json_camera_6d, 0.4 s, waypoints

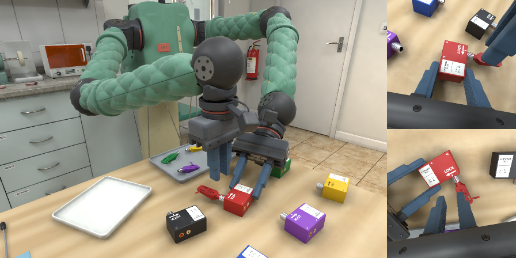R 53 84 475, 6 92 39, -77 29 -57, 18. L 107 123 490, -45 81 -39, -82 -19 54, 40. Camera 320, -3 -93 -36
{"right": {"position": [0.053, 0.084, 0.475], "rotation": [0.641, 0.263, -0.721, -0.765, 0.294, -0.573], "gripper": 0.018}, "left": {"position": [0.107, 0.123, 0.490], "rotation": [-0.361, -0.561, -0.745, -0.819, -0.192, 0.541], "gripper": 0.040}}

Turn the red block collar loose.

{"right": {"position": [0.057, 0.096, 0.482], "rotation": [0.636, 0.270, -0.723, -0.771, 0.200, -0.604], "gripper": 0.018}, "left": {"position": [0.110, 0.121, 0.493], "rotation": [-0.454, -0.592, -0.666, -0.679, -0.254, 0.689], "gripper": 0.000}}
